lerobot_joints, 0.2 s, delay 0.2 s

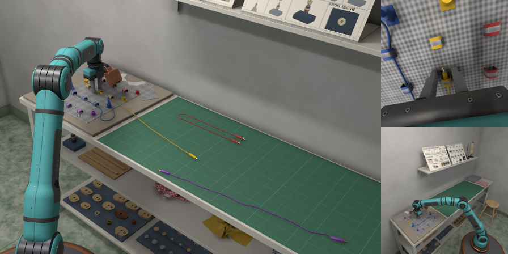R joints -47 28 75 0 77 125, 647 639 34, 0 0 -100, 98 21 0, 30. Base. Camera -240 -1155 1054, 54 65 -53, 78 -62 4
{"j1.pos": -47.5, "j2.pos": 28.0, "j3.pos": 75.1, "j4.pos": -0.1, "j5.pos": 76.7, "j6.pos": 125.2, "grip.pos": 27, "forward.pos": 0.0, "left.pos": 0.0, "turn_left.pos": 0.0}

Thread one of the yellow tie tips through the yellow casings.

{"j1.pos": -47.4, "j2.pos": 28.1, "j3.pos": 75.0, "j4.pos": 0.0, "j5.pos": 76.8, "j6.pos": 125.2, "grip.pos": 0, "forward.pos": 0.0, "left.pos": -0.2, "turn_left.pos": 0.0}
